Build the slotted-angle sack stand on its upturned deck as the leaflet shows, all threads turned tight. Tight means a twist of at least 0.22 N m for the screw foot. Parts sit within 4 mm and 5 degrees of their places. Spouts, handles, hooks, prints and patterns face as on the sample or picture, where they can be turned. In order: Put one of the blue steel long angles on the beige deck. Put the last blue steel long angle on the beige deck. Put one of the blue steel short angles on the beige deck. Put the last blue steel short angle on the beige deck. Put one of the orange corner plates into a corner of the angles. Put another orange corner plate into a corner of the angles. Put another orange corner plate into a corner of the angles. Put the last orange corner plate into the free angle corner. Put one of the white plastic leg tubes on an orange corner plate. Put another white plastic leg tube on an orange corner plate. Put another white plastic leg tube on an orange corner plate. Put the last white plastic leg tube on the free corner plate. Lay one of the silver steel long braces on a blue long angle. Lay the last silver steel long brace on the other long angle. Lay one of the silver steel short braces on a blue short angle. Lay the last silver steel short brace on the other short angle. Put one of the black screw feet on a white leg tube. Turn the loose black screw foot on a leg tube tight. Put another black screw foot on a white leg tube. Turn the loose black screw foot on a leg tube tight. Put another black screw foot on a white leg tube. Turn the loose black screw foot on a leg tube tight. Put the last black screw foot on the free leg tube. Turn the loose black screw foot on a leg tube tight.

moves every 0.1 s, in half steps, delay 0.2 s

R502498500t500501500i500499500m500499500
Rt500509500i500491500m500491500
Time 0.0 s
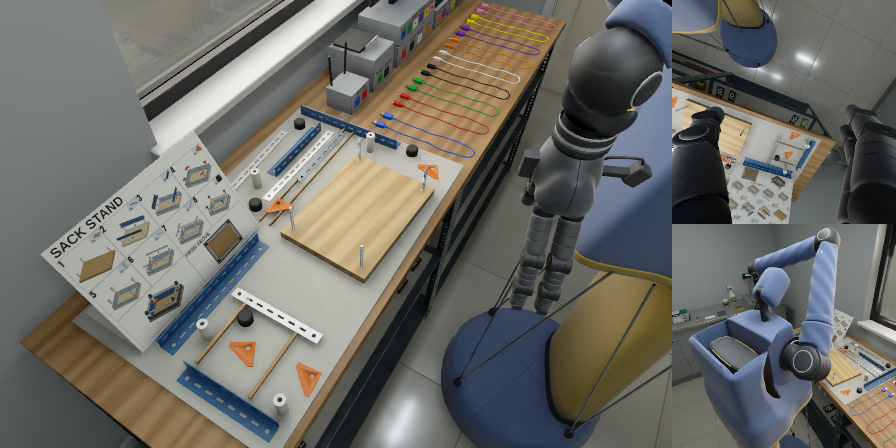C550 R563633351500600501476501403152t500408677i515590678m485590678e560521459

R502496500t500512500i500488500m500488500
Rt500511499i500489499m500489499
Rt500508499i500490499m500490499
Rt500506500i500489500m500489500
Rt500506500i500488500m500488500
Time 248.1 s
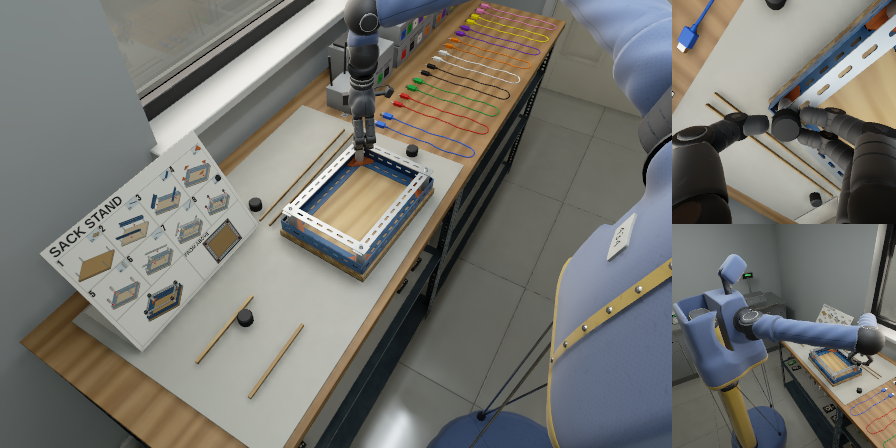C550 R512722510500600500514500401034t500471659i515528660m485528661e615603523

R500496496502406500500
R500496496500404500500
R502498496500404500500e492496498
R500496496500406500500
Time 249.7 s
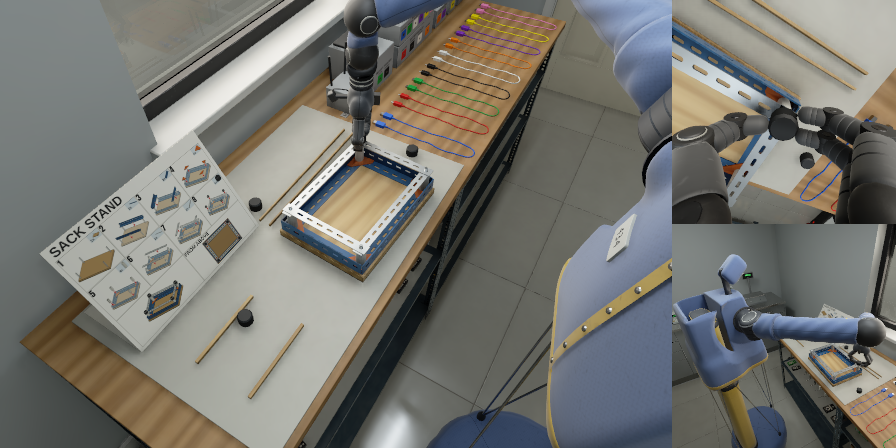C550 R512722510500600500513500599032t500471659i515526660m485525660e612595522

R500496498500552500500i500500501m500499499
R500498498500578500500t500504498i500499499m500498498
R500498496500590500500t500507497i500498498m500496497e500512502
R500496496500594500500t500509496i500495497m500494497
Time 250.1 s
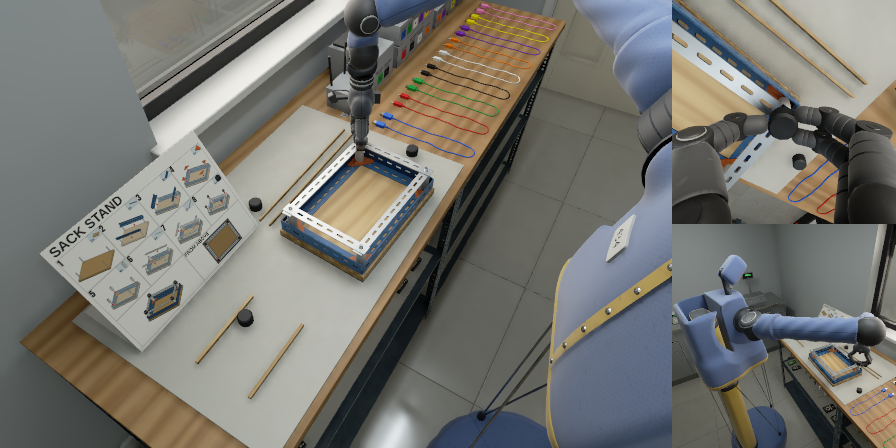C550 R512722510500600500508500600028t500470659i515521660m485521661e612595522

R500496498500596500500t500507498
R500496500500598500500t500508497i500494498m500492497e504510502
R500496500500598502500
R500496500500596502500
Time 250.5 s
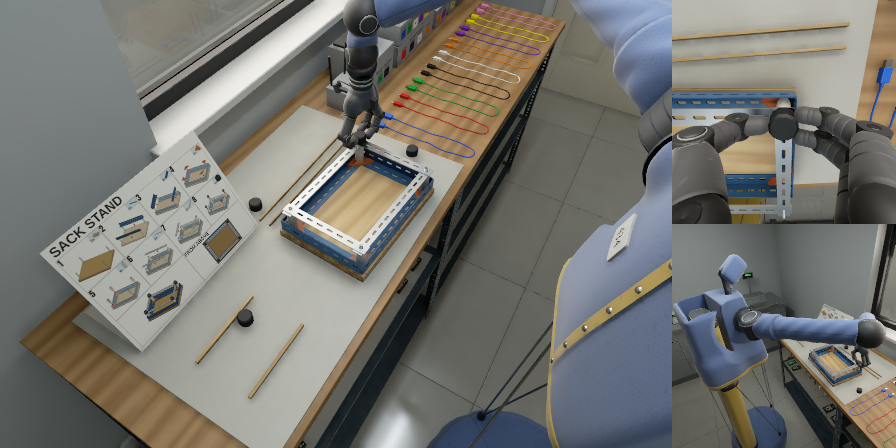C550 R512722510500600500570500571026t500472658i515521659m485521660e613598523

R500496500500596500500e498508500
R500496500500596500500
R498496502500596500500
R500496502500596502500
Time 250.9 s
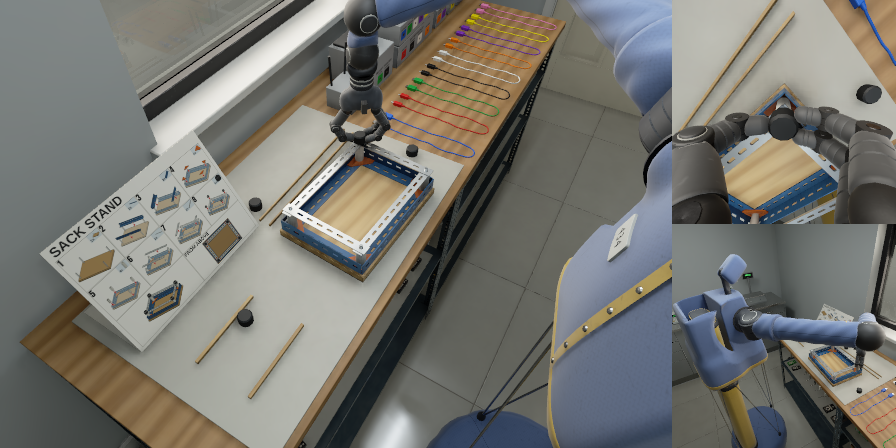C550 R512722510500600500600500505026t500473658i515521660m485521660e613600523

R500496502500596502500e502506500
R502498502500596502500
R502498502500598502500
R502498502500598500500
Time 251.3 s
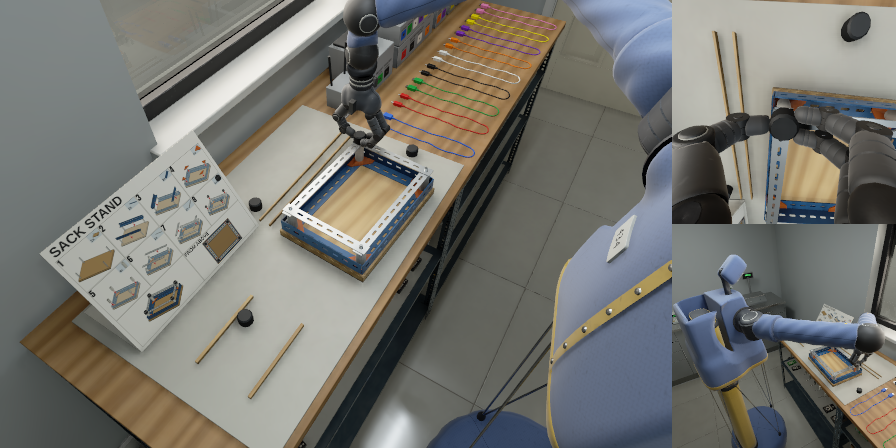C550 R512722510500600500578500438026t500473658i515522660m485522661e614601523

R502498502500596500500e498508500
R502496502500596500500
R504496502502596500500
R504498502502598500500e506510502
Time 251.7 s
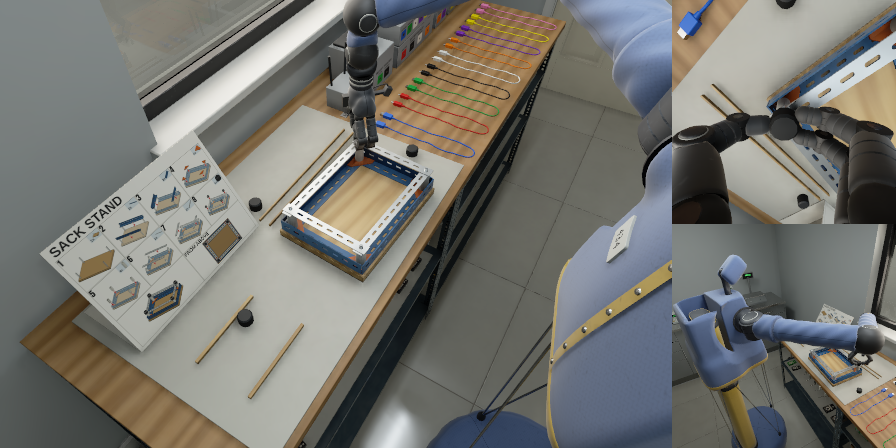C550 R512722510500600500516500401026t500474658i515522660m485522661e615603523

R504498502500598500500
R504498502500596500500
R504498500502596500500
R504498500502598500500
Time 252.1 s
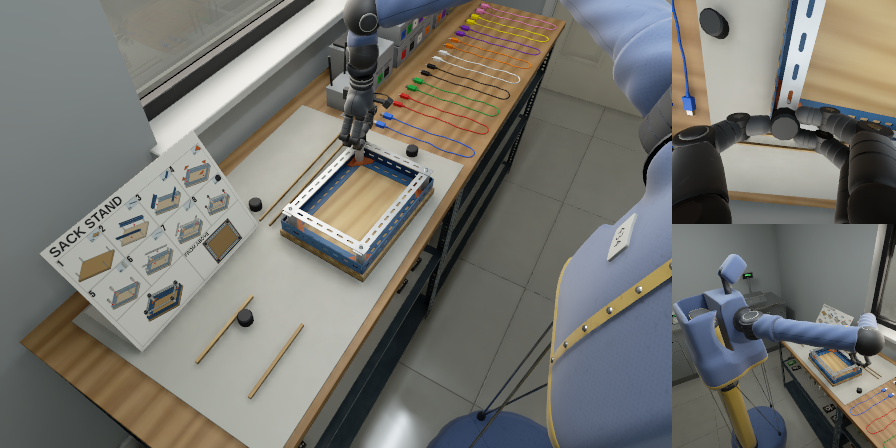C550 R512722510500600500446500416026t500474658i515522660m485522661e615605523

R504498500500596500500e502502500
R504498500500596500500
R504496500500596500500
R504496500500596500500i500492496e500506500
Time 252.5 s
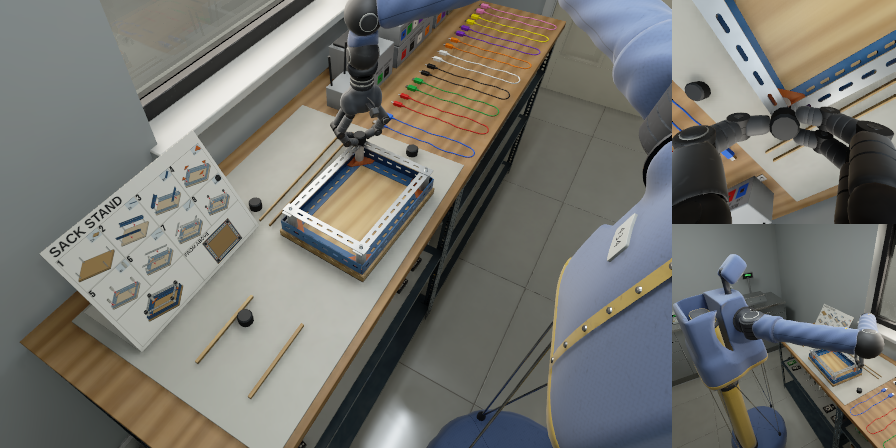C550 R512722510499600500404499473026t500474658i515522660m485522661e616607523

R504496500500596498500
R504496498500596498500t500505498i500493497
R504498498500594500500t500503499i500497499m500496499e502506502
R504498498500590500500t500500499i500501500m500501500
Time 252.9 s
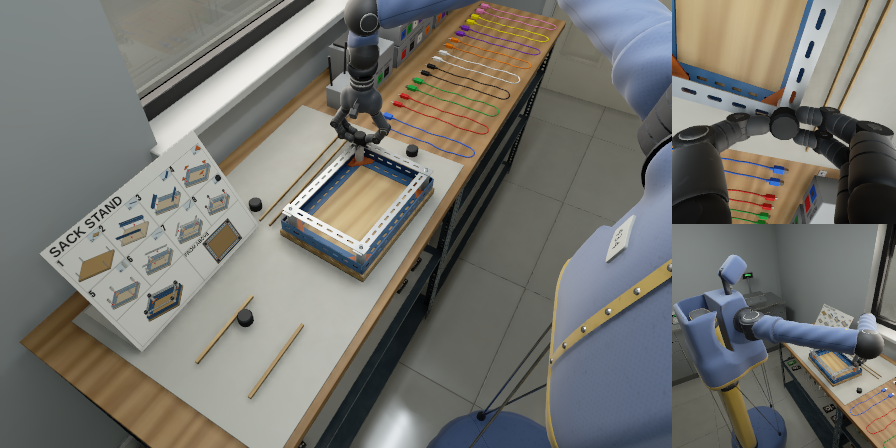C550 R512722510499600500407499536026t500474658i515522660m485522661e616608523

R504496498500562500500t500499500i500502500m500502500
R504498498500524500500t500497500i500504500m500504500
R502498498t500497500i500504500m500504500
R500496498500500500500
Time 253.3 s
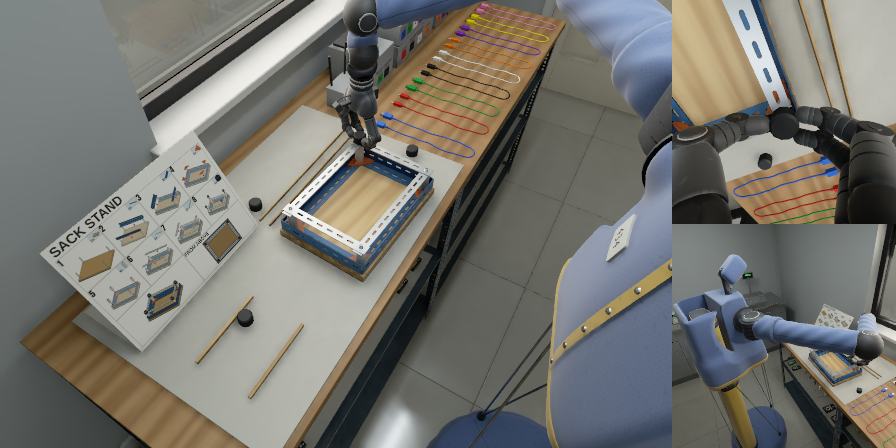C550 R512722510500600501453499588029t500472659i515523660m485523661e616609523

R500496496t500500499i500502500m500503500
Rt500501500
R502496496500476500500m500501499
R502496498500442500500
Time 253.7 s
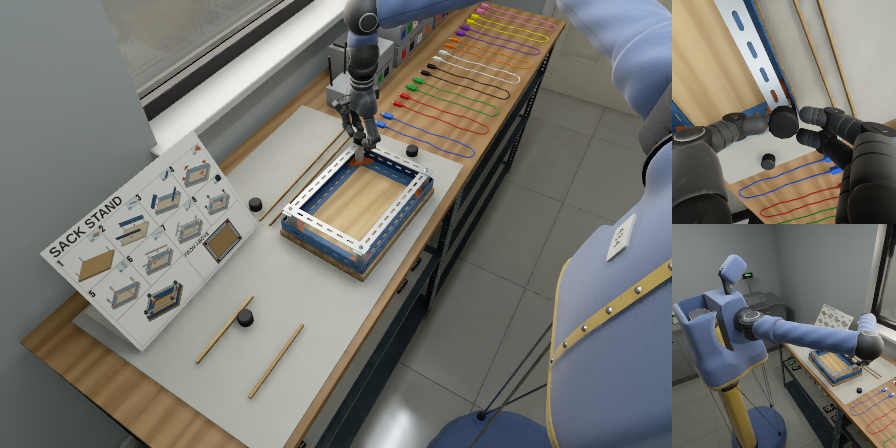C550 R513722510500600501455500589035t500470658i515527660m485527661e616610523

R502496498500420500500e500494500
R502498498500410500500
R500496498500406500500
R500496498500406500500e496490500
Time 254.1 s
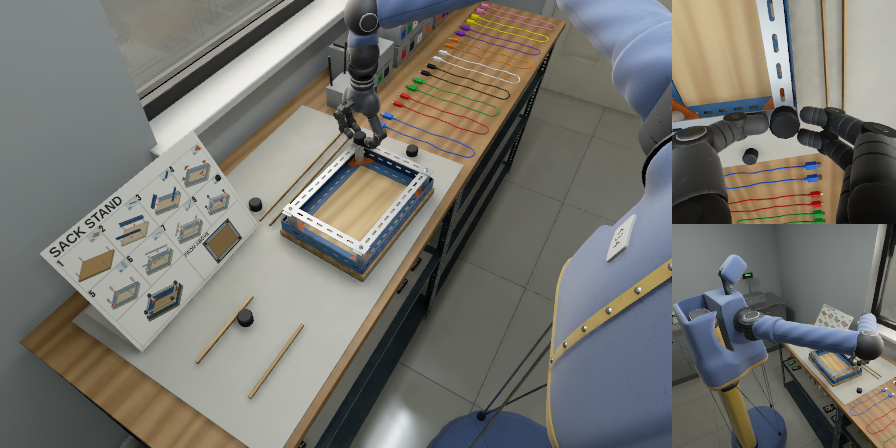C550 R513722510500600500425500567035t500470658i515528661m485528660e616609523

R500496498502406500500
R500496498502404500500
R502498498500404500500
R502496500500406500500e494494498
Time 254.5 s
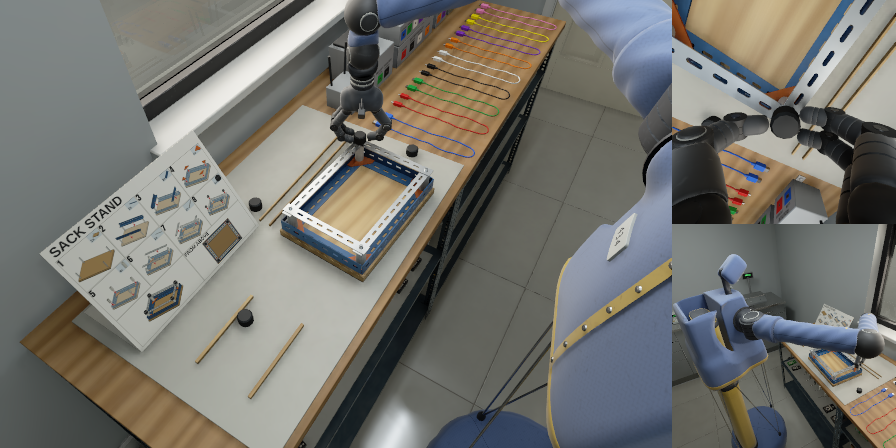C550 R513722510500600500401500511035t500470659i515528661m485528660e616607523

R502496500502406500500
R500496498502406500500
R500498496500406500500
R500496498500404500500e492492498
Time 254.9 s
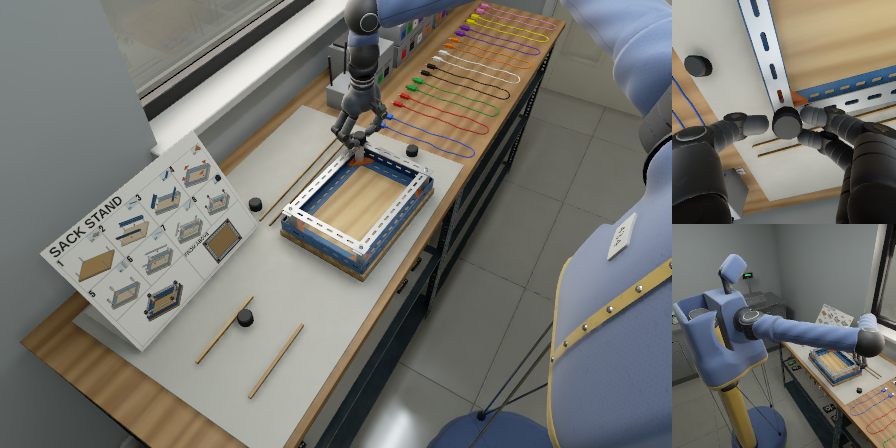C550 R513722511499600500424500435035t500470659i515528661m485528660e616606523

R500496498500404500500
R500494496502406500500
R500496498502406500500e494492500
R500498498500406500500
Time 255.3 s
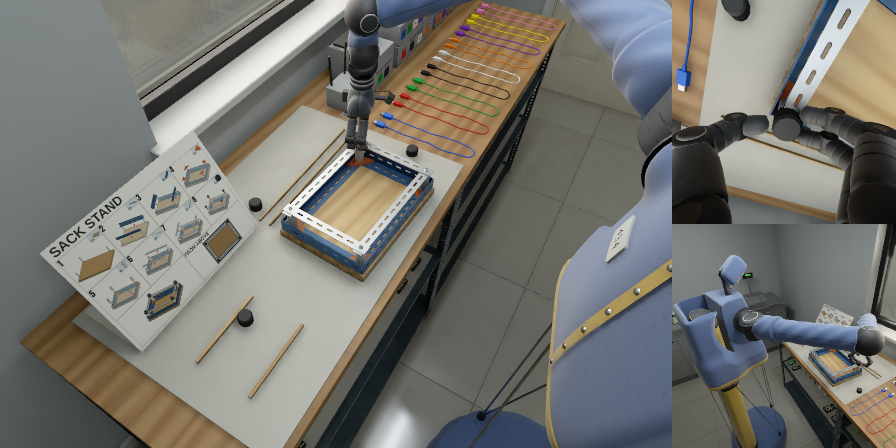C550 R512722510499600500487499401035t500471659i515528661m485528660e615604523

R500496496500406500500
R500498496502406500500e496494500
R500496498502404500500
R500496496500404500500
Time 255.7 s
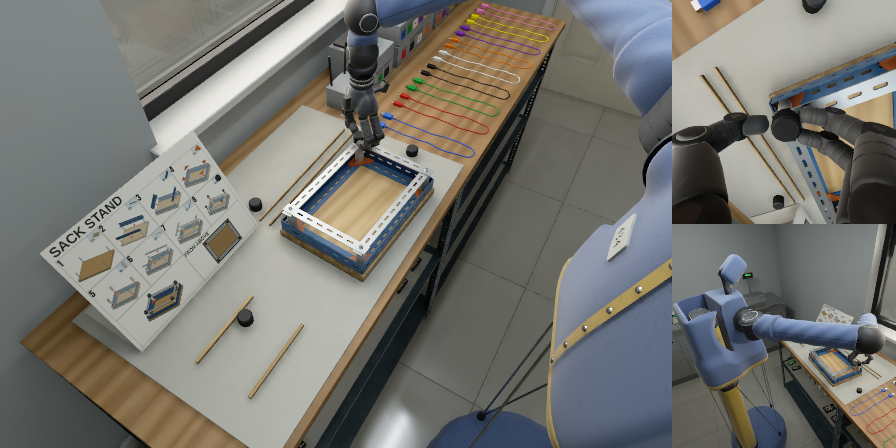C550 R512722510500600499547500412035t500470659i515528661m485528660e615603523

R500496496500406500500e492490498
R500496496502406500500
R500494496502404500500
R502494494500404500500
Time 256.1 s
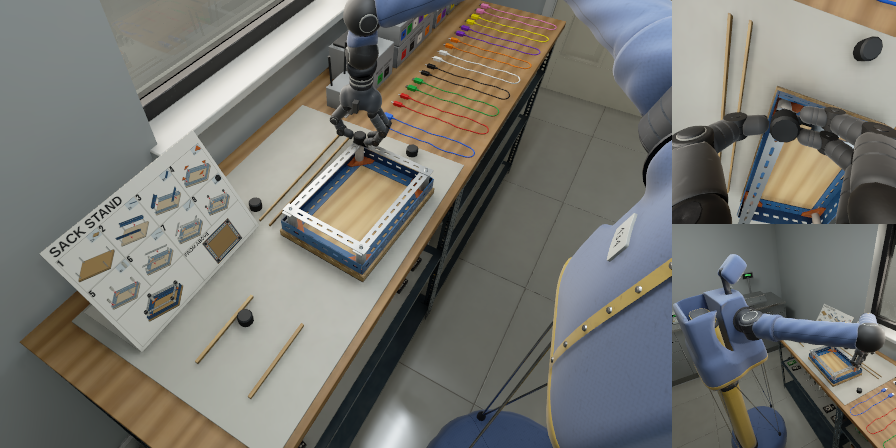C550 R512722510500600500597500474035t500470659i515528661m485528660e614600523

R502498496500406500500e496494500
R502498496500406500500
R502496496502406500500
R502496496502406500500e492490498
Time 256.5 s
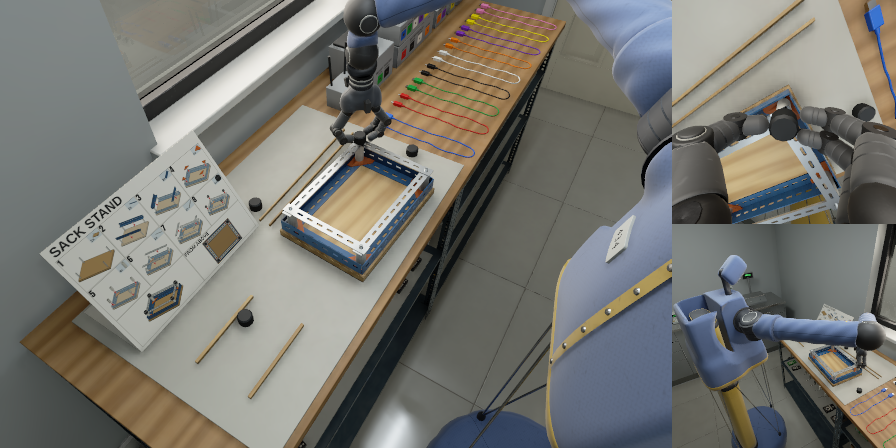C550 R512722510500600500590500545035t500470659i515528661m485528660e613599523

R502496496500406500500t500501500i500496499m500497500
R502496496500408500500i500494499m500495500
R502496498500416500500i500495500
R502496498500448500500i500495500m500495500
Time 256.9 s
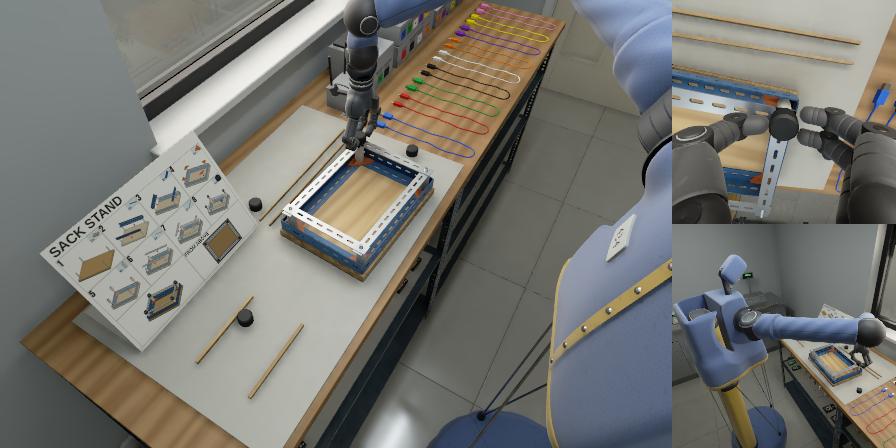C550 R512722510500600500538500593034t500471659i515527660m485527660e612596522

R502498498500484500500i500495500m500495500
R502498498500526500500i500499500m500495500e496502500
R500498496500562500500t500502499i500499499m500500499
R500498496500582500500t500505498i500498498m500498498
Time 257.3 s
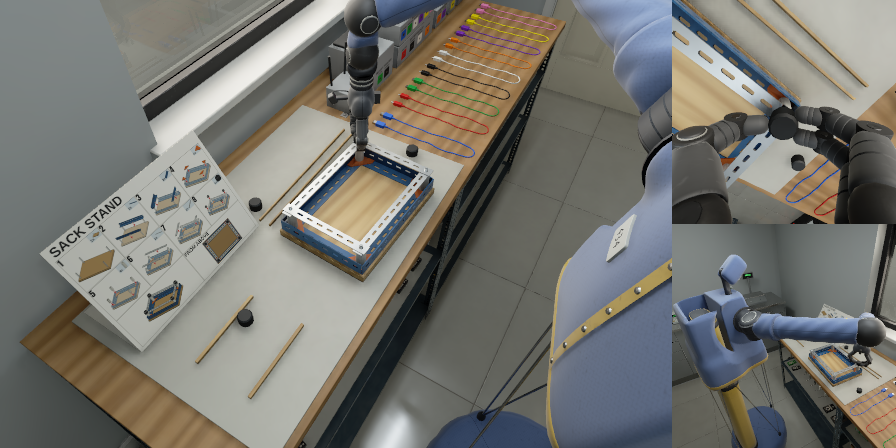C550 R512722510500600500499500600028t500471659i515521660m485522660e613596522

R500498498500590500500t500508497i500495498m500496498e496508500
R500496498500594500500t500508497i500494498m500495498
R500496498500594500500t500508497i500493498m500494498
R500496500500594500500
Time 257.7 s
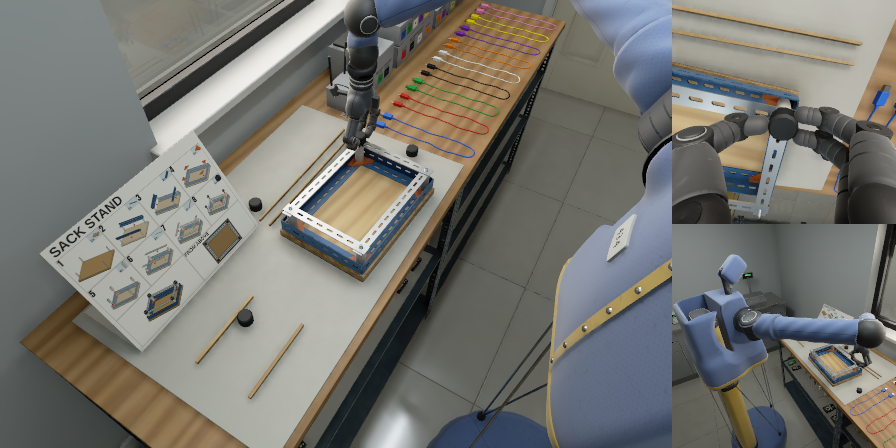C550 R512722510500600500552500585027t500472658i515521660m485521659e613597522

R500496500500594500500e502512502
R500496500500592500500
R500496500500594500500
R500496500500594502500e502510500
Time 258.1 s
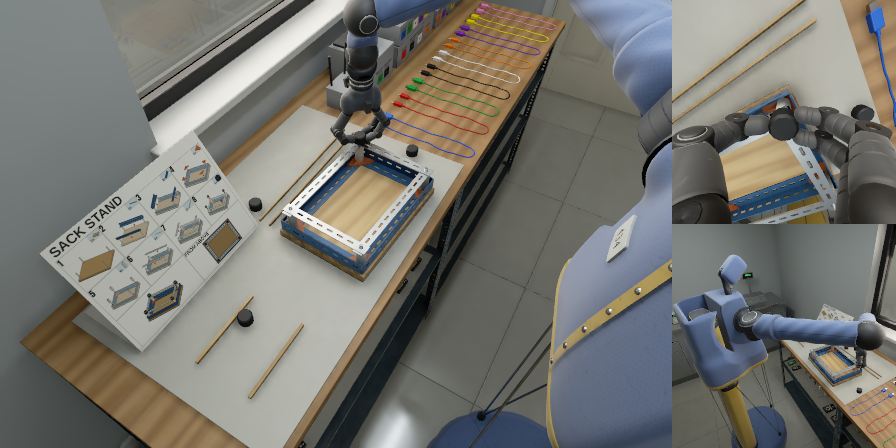C550 R512722510500600500592500539026t500472658i515521660m485522660e613599523

R500496502500594502500
R500496502500594500500
R500498502500592500500e498508500
R500498502500594502500
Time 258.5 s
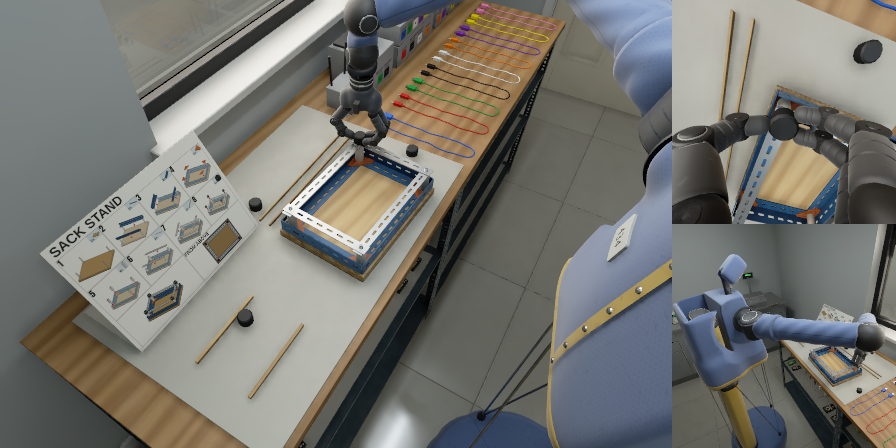C550 R512722510500600500592500461026t500473658i515521660m485522660e614601523

R500496502500594502500
R502496502500594500500
R502498502500594500500e498504500
R502498502502594500500
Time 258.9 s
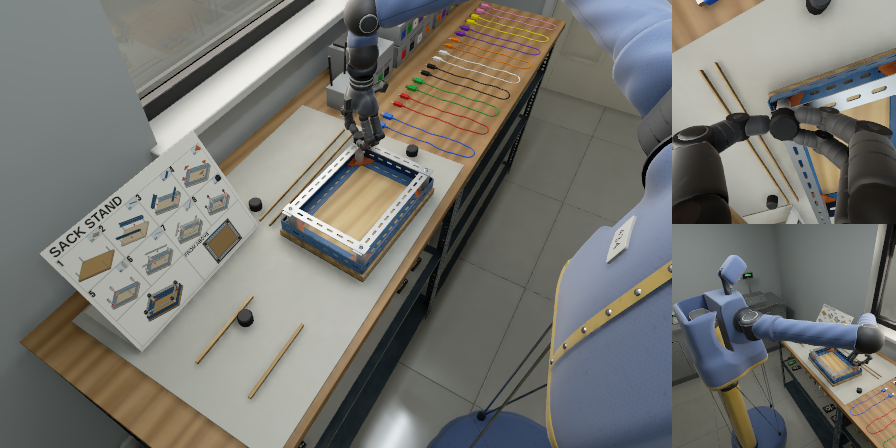C550 R512722510500600500544500410026t500473658i515522661m485522660e615603523

R502496502502594500500i500492496m500492496
R504496502500594500500
R504498502500594502500e506508500
R504496502502592500500
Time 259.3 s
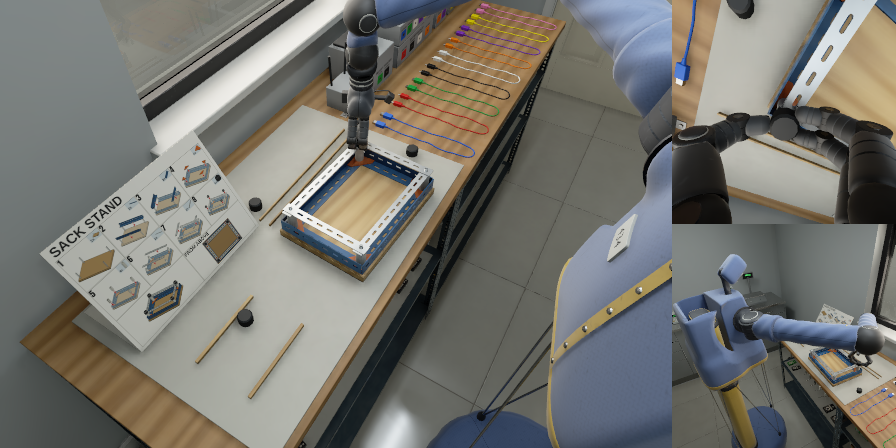C550 R512722510500600500475500403026t500474658i515522661m485523660e615605523

R504496500502592500500
R504496500500594500500
R504496500500594500500e502508500
R504496500500594500500
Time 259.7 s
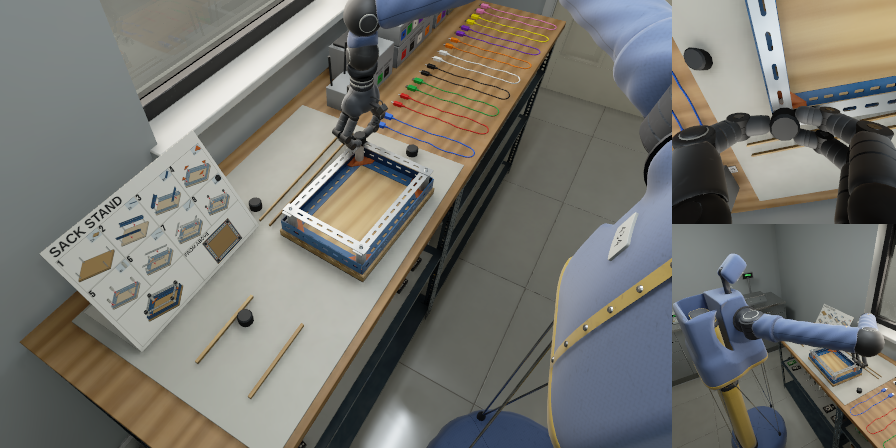C550 R512722510500600500418500442026t500474658i515522660m485523660e616606523

R504496500500594500500
R504496500500594500500e496504500
R504496500500594500500
R504498500500592500500t500504499i500494498m500494498
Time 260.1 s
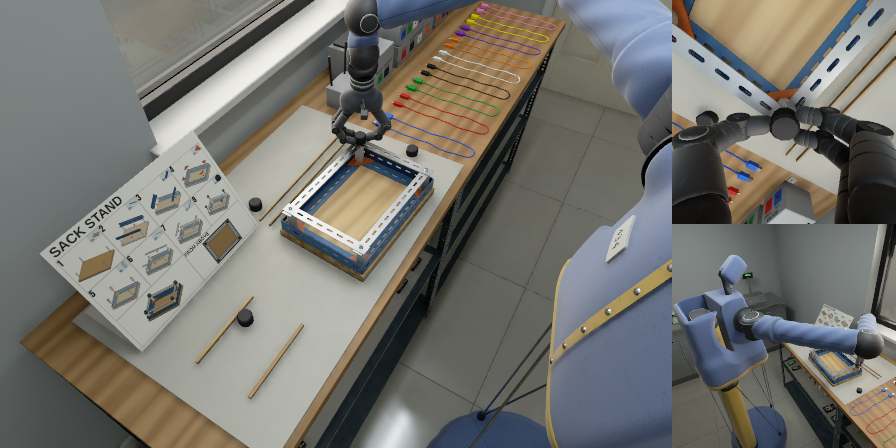C550 R512722510499600500400499510026t500474658i515522660m485522660e616608523

R504496498500590500500t500501500i500498500m500499500
R504496498500578500500t500499500i500501500m500501500
R504498500500546500500t500498500i500503500m500503500
Rt500497499i500504499m500504499
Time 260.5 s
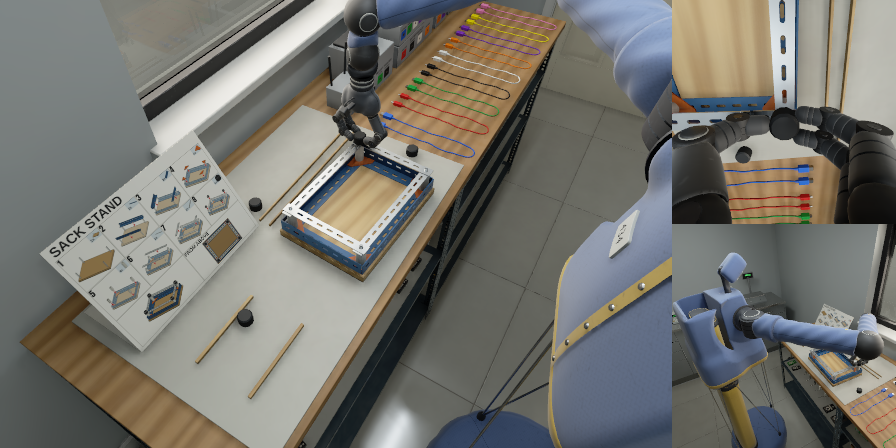C550 R512722510499600500430499572027t500473659i515522661m485522660e616609524

Rm500503500
R500496496i500502500m500502500
Rt500501500i500502500m500502500
hold
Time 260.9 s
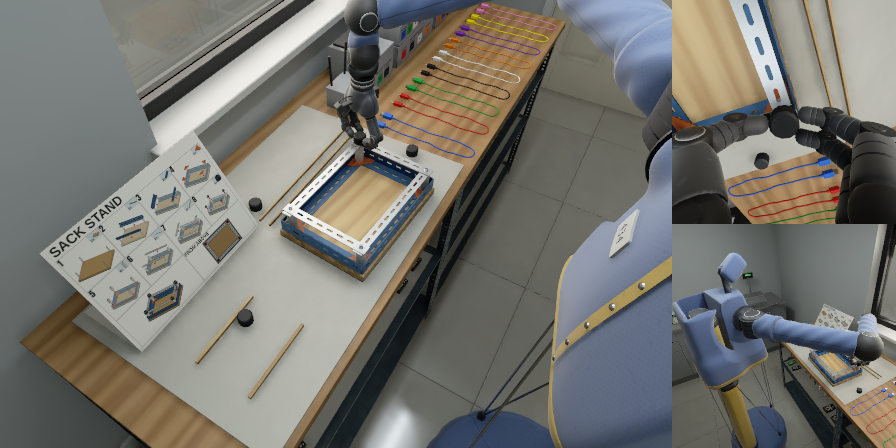C550 R513722510500600500446499584033t500470658i515526660m485525660e617610524

R500496496t500501501m500501500
hold
hold
R500496496500494500500
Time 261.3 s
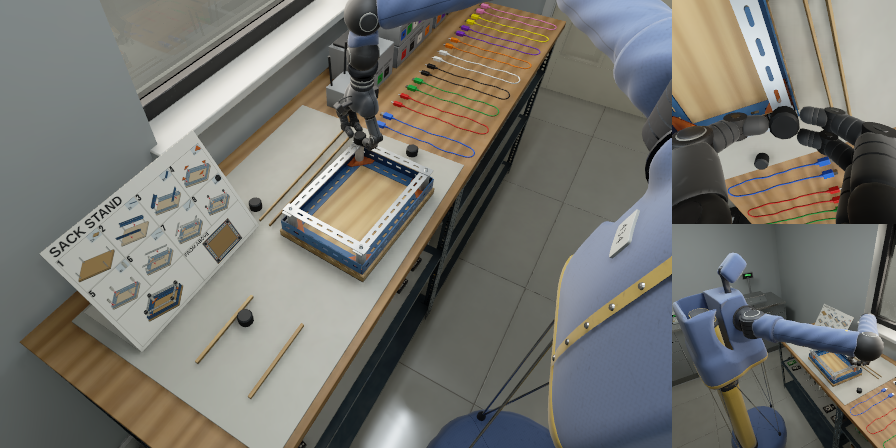C550 R512722510500600500446499584034t500471658i515528660m485528660e616610524

R500496496500468500500
R500496498500438500500
R502496498500418500500
R502496498500408498500e496494498
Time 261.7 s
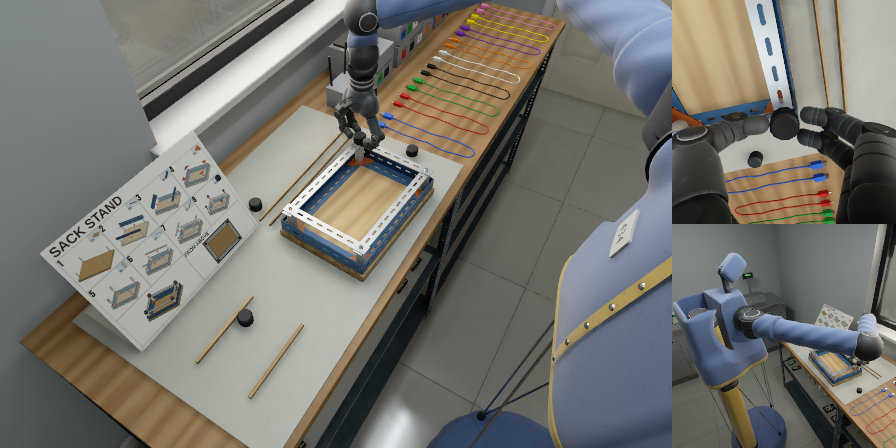C550 R512722510500600500432500574034t500471659i515528660m485528660e616610523

R502498498502404500500
R500496498502404500500
R502496498500404500500
R500496498500404500500
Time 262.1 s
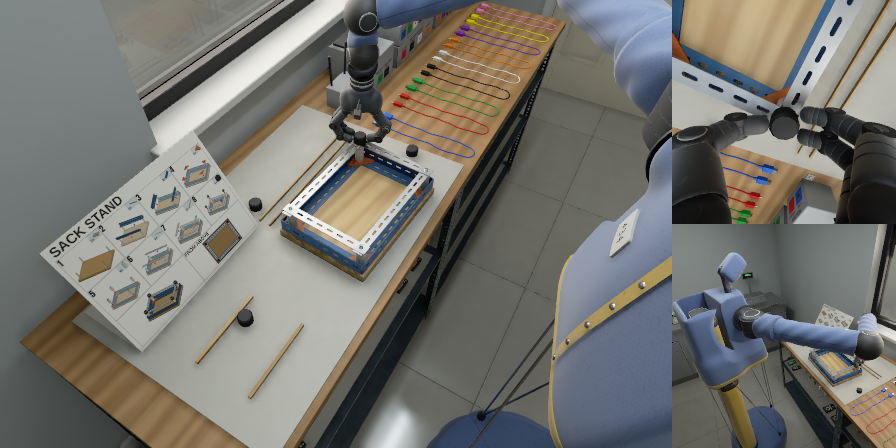C550 R512722510500600500401500513035t500471659i515528660m485528660e616609523

R500496498500404500500
R500496498502404500500
R500496498502404500500
R500496498500404500500
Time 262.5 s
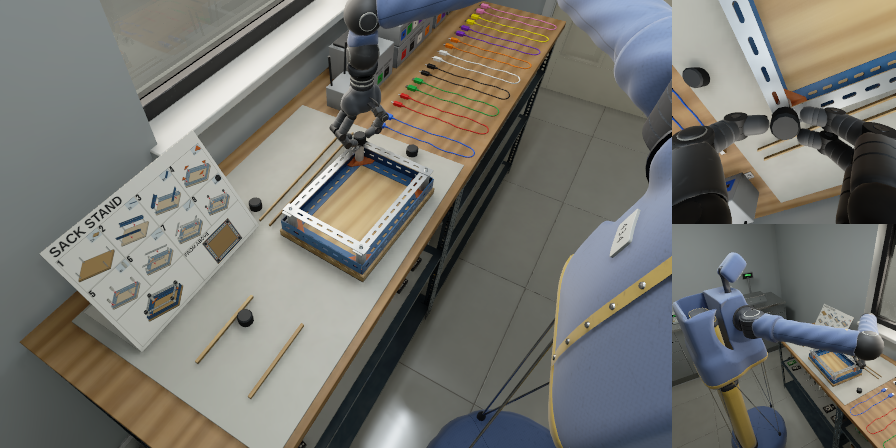C550 R512722510499600500417499444035t500471659i515528660m485528660e616609523

R500496498500404498500e490476497
R500498498502404500500
R498496496502404500500
R502498498500404500500e494494498
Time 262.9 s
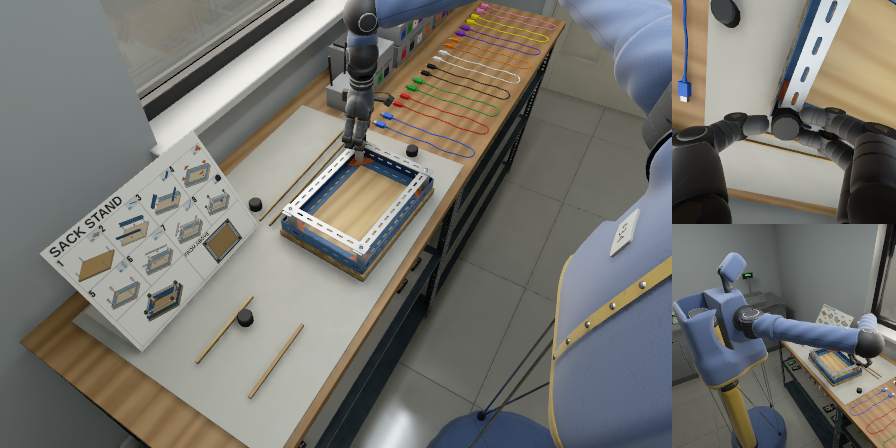C550 R512722510500600500477500403035t500471659i515528660m485528660e615607523

R500496498500404500500
R500494498500404500500
R500494496500404500500e496492500
R500496496502404500500
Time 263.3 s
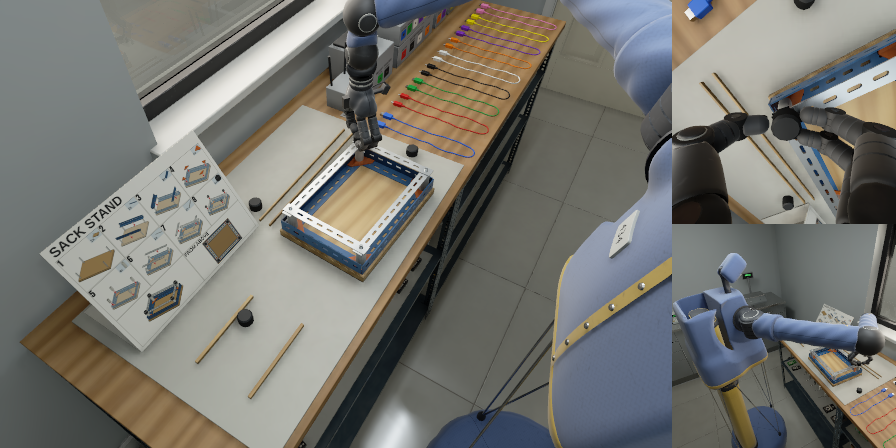C550 R512722510500600500548500412035t500471659i515528660m485528660e615605523

R500498496502404500500
R500496496500404500500e496492500
R500496496500404500500
R502496496500404500500
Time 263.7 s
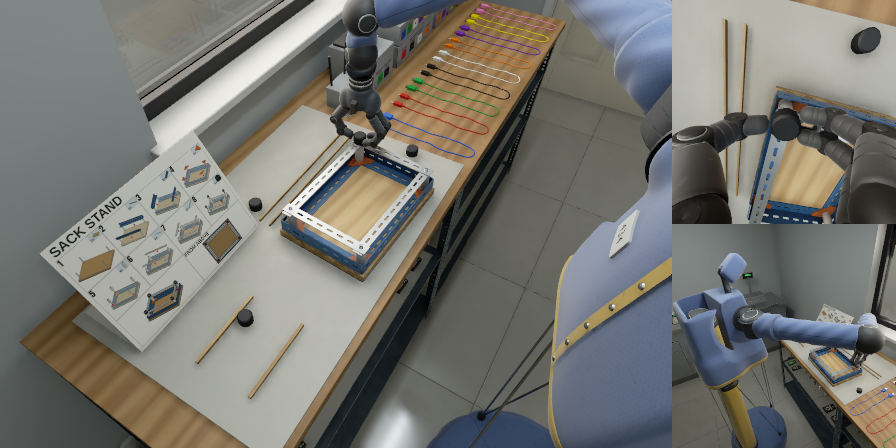C550 R512722510500600500594500467035t500471659i515528660m485528660e614603523

R502498496502404500500
R500496496502404500500e496492500
R500496496500404500500
R502496496500404500500
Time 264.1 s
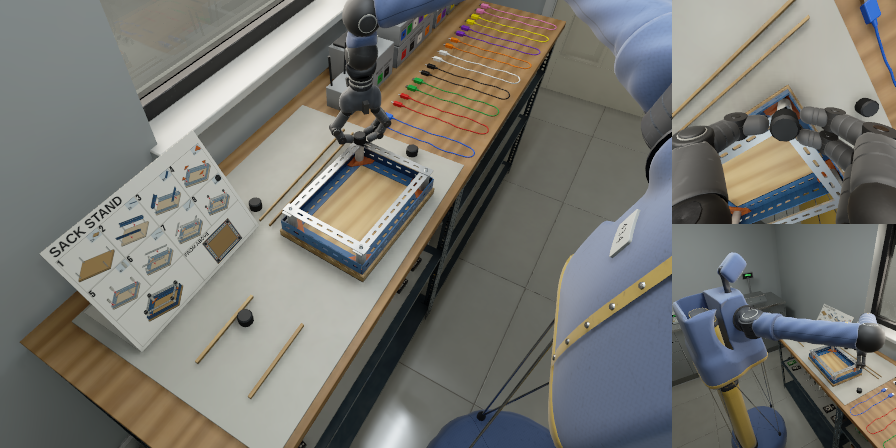C550 R512722510500600500592500538034t500471659i515528660m485528660e614601523

R504496496500404500500e494490498
R502496496500408500500t500505500i500495500m500495500
R500496498502412500500
R502496498502432500500t500501500i500495500m500495500
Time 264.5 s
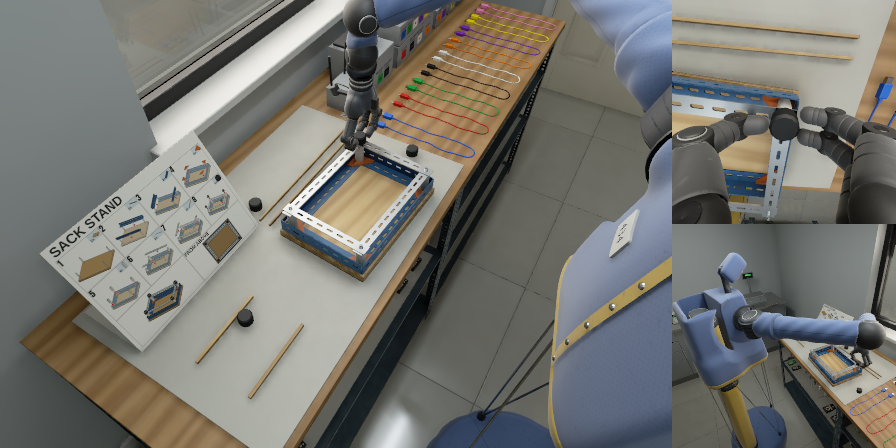C550 R512722510500600500543500590034t500471659i515528660m485527660e613599523

R502496498500466500500t500498499i500495500m500500501
Ri500495500m500501500
Rt500503499i500498499m500498499
Rt500511495i500494496m500491496
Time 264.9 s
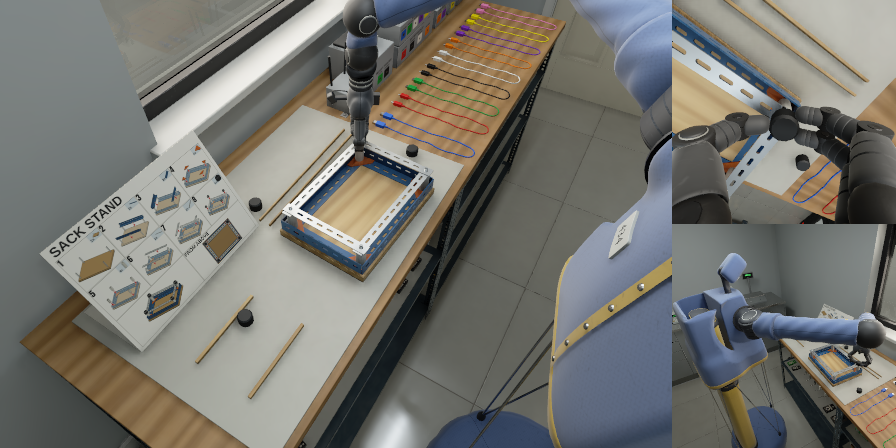C550 R512722510500600500505500600029t500472659i515522660m485524660e613598523

Rt500514494i500492495m500489495
R502496496t500510496i500493497m500492497
R504496496t500511495i500492496m500491496
Rt500513494i500490495m500489495
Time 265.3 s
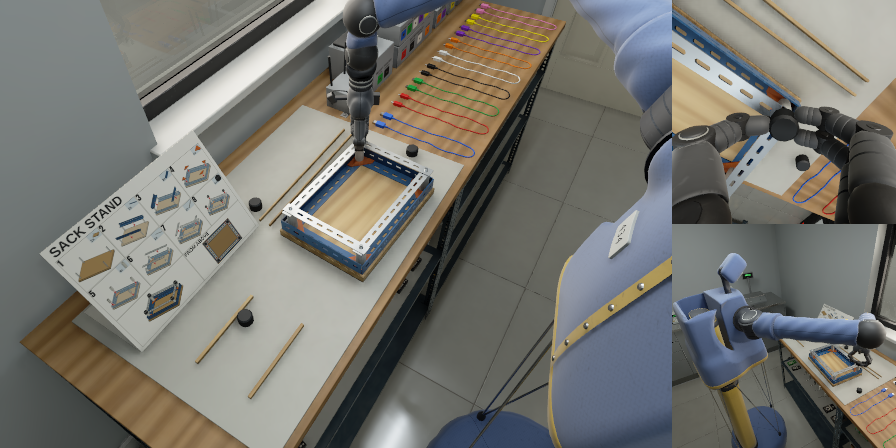C550 R512722510500600500505500600026t500474658i515521660m485523660e613598523

Rt500515493i500488494m500487494
Rt500516491i500487493m500486493
Rt500518490i500485492m500484492
R504496498500504500500
R504496498500530500500
R502496498498562500500t500518491e498506500
R502496498498582502500
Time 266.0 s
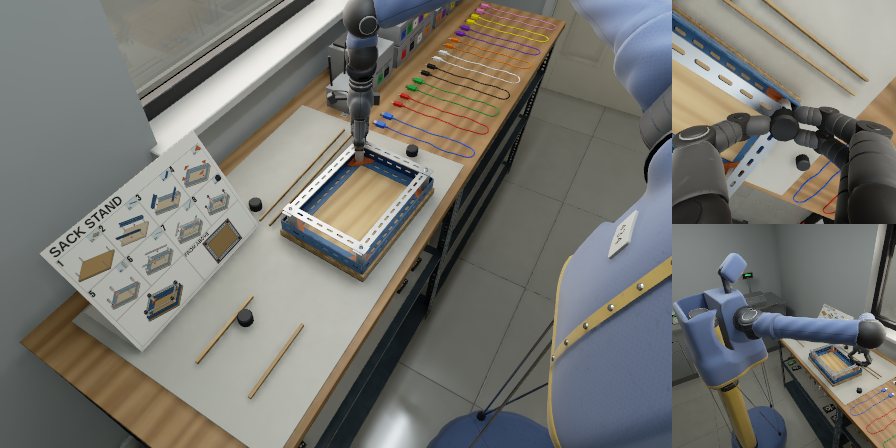C550 R512722510500600501506499600026t500474658i515521660m485523660e613598523

R502496498498592502500
R502496498498596500500e502510502
R502496498500596500500
R502496498500596502500
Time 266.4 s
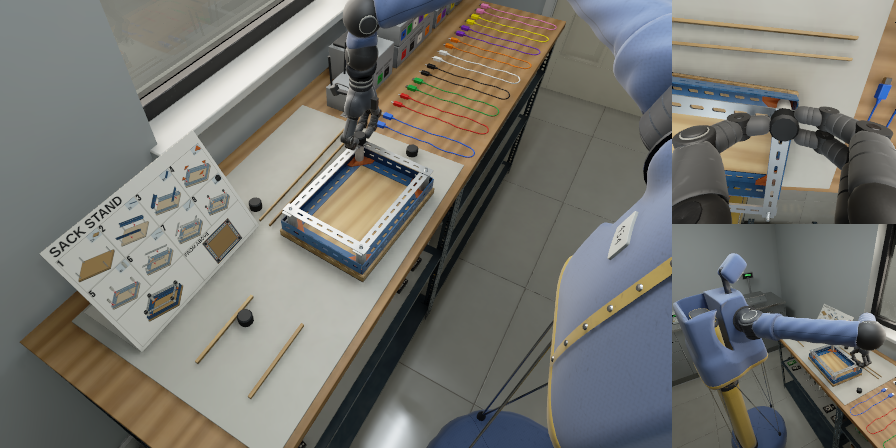C550 R512722510500600500559500581025t500474658i515521660m485523660e613600523

R502496498500596502500e504512500
R502496498498596502500
R500496498500596502500
R500496498500594502500e500506500
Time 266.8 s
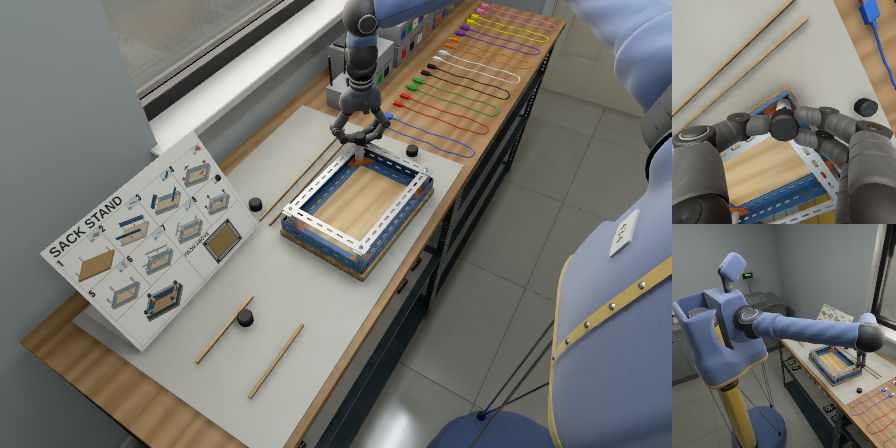C550 R512722510500600500595500530025t500474658i515521660m485523660e613601523

R500496498500594502500
R500496498500596502500
R500496500500596502500
R500496500502594502500
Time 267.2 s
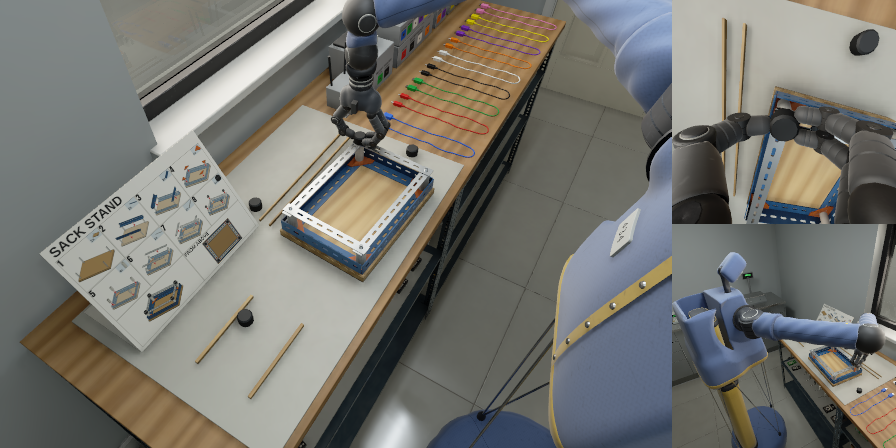C550 R512722510501600500587499451025t500475658i515522660m485523660e614602523

R500496500502594502500
R500498500502596502500e504504500
R500498500502596502500
R500496500502594500500
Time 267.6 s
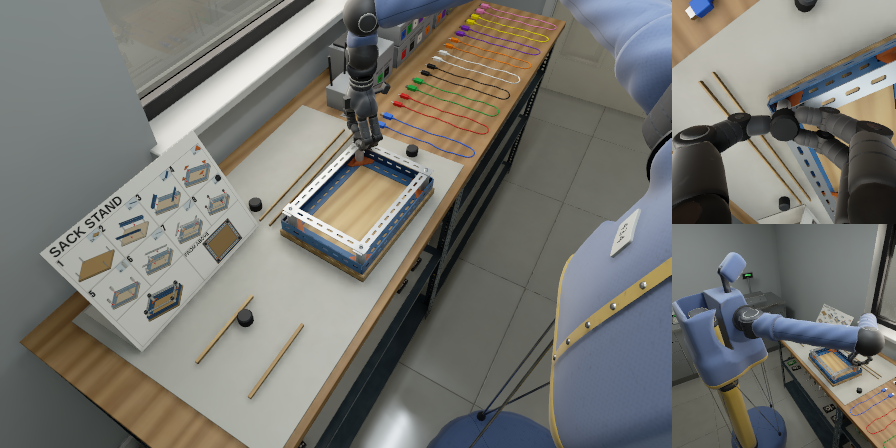C550 R512722510500600500533500406025t500475658i515522660m485523660e615606523

R500496500500592500500
R500496500502584500500e502506502
R502496500502564500500
R500496502502548500500
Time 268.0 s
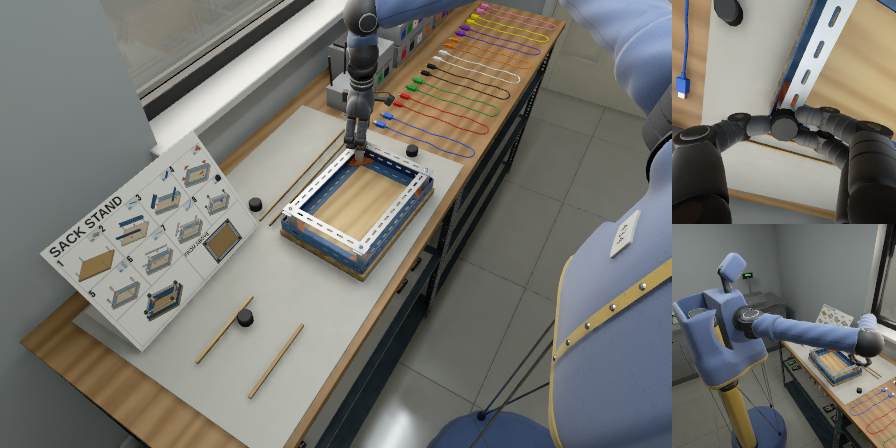C550 R513722510500600499472499404025t500475658i515522660m485523660e616607523

R500496502502542500500
R502496502502540500500
R502496502502540500500e496498502
R502496502502538498500
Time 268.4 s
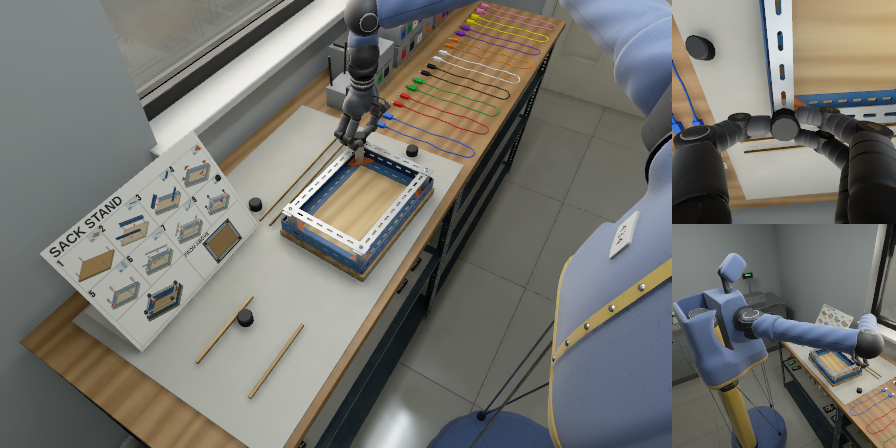C550 R513722510499600499430499429025t500475658i515522660m485523660e616608523

R500498500502528498500
R502498500502518500500
R502496500502514500500
R502496502502514498500
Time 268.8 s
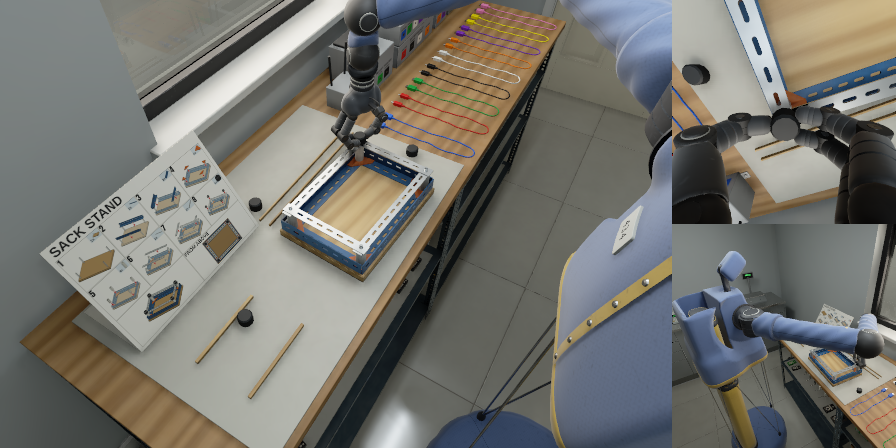C550 R512722510500600500414499449025t500475658i515522660m485523660e616608523

R502496502502516498500t500516492i500483491m500483491
R502496498500498500500
hold
R502496496
